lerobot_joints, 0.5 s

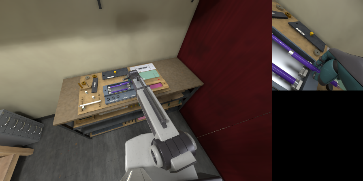R joints -14 84 89 -2 -47 3, 706 169 926, 0 -1 -100, 98 19 0, 11, tips 15 34 122, 24 59 122, 6 60 122, -8 28 64, -17 30 56. Torso joints 686. Base. Camera 28 165 1658, 60 -6 -80, -9 -100 0
{"j1.pos": -13.6, "j2.pos": 84.0, "j3.pos": 89.1, "j4.pos": -2.5, "j5.pos": -47.1, "j6.pos": 3.4, "grip.pos": 12, "thumb_x.pos": 15.0, "thumb_y.pos": 33.8, "thumb_z.pos": 121.8, "index_x.pos": 23.7, "index_y.pos": 59.4, "index_z.pos": 122.3, "middle_x.pos": 6.2, "middle_y.pos": 60.2, "middle_z.pos": 122.2, "ring_x.pos": -8.2, "ring_y.pos": 28.4, "ring_z.pos": 64.4, "little_x.pos": -17.0, "little_y.pos": 30.5, "little_z.pos": 56.5, "t1.pos": 686.4, "forward.pos": 0.0, "left.pos": 0.0, "turn_left.pos": 0.0}

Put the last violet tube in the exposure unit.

{"j1.pos": -25.1, "j2.pos": 83.5, "j3.pos": 98.4, "j4.pos": -10.6, "j5.pos": -48.1, "j6.pos": 18.0, "grip.pos": 0, "thumb_x.pos": 17.0, "thumb_y.pos": 50.7, "thumb_z.pos": 115.4, "index_x.pos": 22.6, "index_y.pos": 52.1, "index_z.pos": 120.6, "middle_x.pos": 5.4, "middle_y.pos": 52.1, "middle_z.pos": 119.4, "ring_x.pos": -8.2, "ring_y.pos": 28.7, "ring_z.pos": 63.5, "little_x.pos": -16.3, "little_y.pos": 30.4, "little_z.pos": 57.8, "t1.pos": 686.4, "forward.pos": 0.0, "left.pos": -0.3, "turn_left.pos": 0.0}
